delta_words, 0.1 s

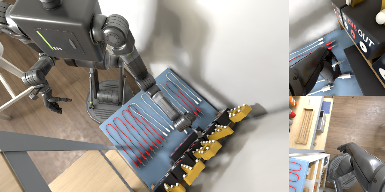R -443 819 239, 69 72 -12, -68 58 -45, 96, tips 15 -12 123, 21 106 124, 4 106 125, -13 107 122, -28 104 102. L 316 925 151, 10 97 -22, -68 -9 -73, 1, tips 18 -35 106, 19 -56 108, 6 -45 62, -10 -43 55, -22 -42 51. Base. Camera 940, 3 94 35, 100 -3 0

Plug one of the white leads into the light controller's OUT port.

R right 0t500500500i500500500m500500500r500500500l500500500 L right 5 up 1 near 4 cw 2 close 1t501495498i501505497m500501501r500501500l501501501 B500500500
